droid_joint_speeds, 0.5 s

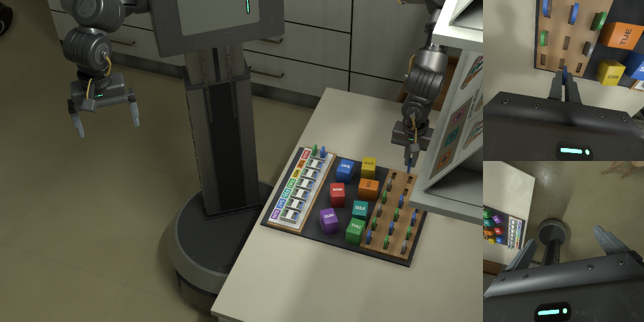R joints 141 27 -135 87 -77 45 136, 543 -326 521, 0 0 -100, 0 -100 0, 110. L joints 85 57 -118 97 -58 -7 93, 455 444 96, 0 0 -100, -59 -81 0, 7. Torso joints 877. Base. Camera 1781 -226 1606, -69 10 -71, 22 97 -7

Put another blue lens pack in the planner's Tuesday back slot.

[0.00, 0.00, 0.00, 0.00, 0.00, 0.00, 0.00, 0.00, 0.06, -0.12, 0.02, 0.55, -0.15, -0.22, 0.62, 1.00, -0.001, 0.000, 0.000, 0.000]
